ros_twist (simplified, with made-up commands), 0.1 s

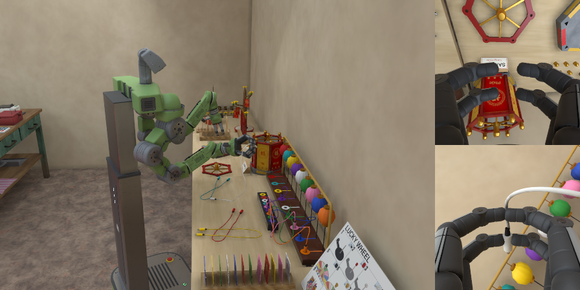R 484 -293 345, 57 -77 27, -27 -49 -83, 0, tips 19 -7 130, 18 3 129, -18 11 128, -18 -11 129. L 562 247 233, 29 3 -96, 33 94 13, 21, tips 19 18 131, 18 -18 131, -18 -19 131, -18 19 131. Base. Camera -488 -1856 1019, 41 84 -34, 90 -44 0

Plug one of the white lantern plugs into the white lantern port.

right_twist: {linear: {x: 0.140, y: -0.177, z: -0.185}, angular: {x: -0.48, y: 1.39, z: -0.47}}
right_gripper: {position: 0.000}
right_thumb: {thumb_x: 0.000, thumb_y: 0.000, thumb_z: 0.000}
right_index: {index_x: 0.000, index_y: 0.000, index_z: 0.000}
right_middle: {middle_x: 0.000, middle_y: 0.000, middle_z: 0.000}
right_ring: {ring_x: 0.000, ring_y: 0.000, ring_z: 0.000}
left_twist: {linear: {x: 0.000, y: 0.000, z: 0.000}, angular: {x: 0.00, y: 0.00, z: 0.00}}
left_gripper: {position: 0.021}
left_thumb: {thumb_x: 0.000, thumb_y: 0.000, thumb_z: 0.000}
left_index: {index_x: 0.000, index_y: 0.000, index_z: 0.000}
left_middle: {middle_x: 0.000, middle_y: 0.000, middle_z: 0.000}
left_ring: {ring_x: 0.000, ring_y: 0.000, ring_z: 0.000}
cmd_vel: {linear: {x: 0.000, y: 0.000}, angular: {z: 0.00}}
